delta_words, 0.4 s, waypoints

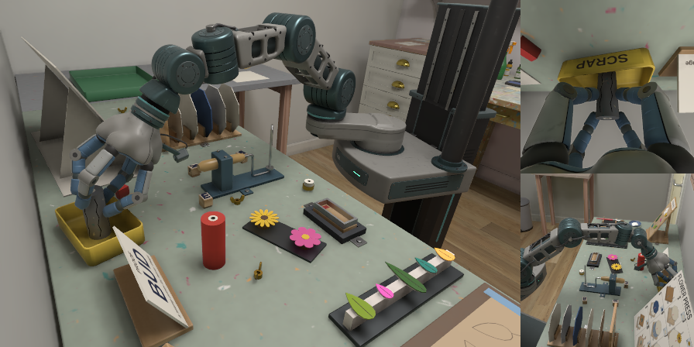R -269 332 503, -53 78 -35, -7 -45 -89, 45, tips 0 -32 157, 32 0 157, 0 32 157, -32 0 157. Camera 411, 2 48 88, 100 -4 0

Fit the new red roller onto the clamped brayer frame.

R right 1 up 2 open 14t500492500i508500500m500507500r494500500
